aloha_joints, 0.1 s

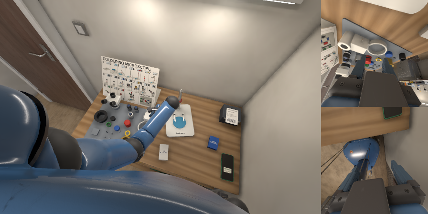R joints 8 -53 136 0 -80 -8, 136 -222 147, 5 0 -100, 0 -100 0, 94. L joints -17 15 72 -26 -106 -56, 465 195 111, -19 49 -85, -94 -35 0, 50. Torso joints 831. Base. Camera 95 20 941, 49 15 -86, 30 -95 0
[-0.297, 0.265, 1.254, -0.448, -1.852, -0.970, 0.53, 0.144, -0.919, 2.369, 0.008, -1.400, -0.147, 1.00, 0.831, 0.000, 0.000, 0.000]

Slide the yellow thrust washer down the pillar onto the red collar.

[-0.244, 0.263, 1.230, -0.424, -1.884, -0.876, 0.53, 0.145, -0.919, 2.369, 0.008, -1.400, -0.148, 1.00, 0.831, 0.000, 0.000, 0.000]
